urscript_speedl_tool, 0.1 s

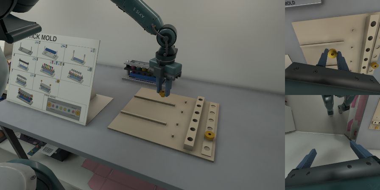R 61 -67 -116, 0 100 0, 8 0 100, 110. L 78 348 570, 0 100 0, 74 0 -67, 28. Base. Camera 425, 0 54 84, 100 0 0

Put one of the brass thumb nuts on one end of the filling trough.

speedl(in_tool([0.000, 0.000, 0.000, 0.00, 0.00, 0.00]), a=5) # right
rq_move(0) # right
speedl(in_tool([0.037, -0.137, -0.028, 0.00, 0.00, -0.70]), a=5) # left
rq_move(216) # left
set_base([0.000, 0.000, 0.00])
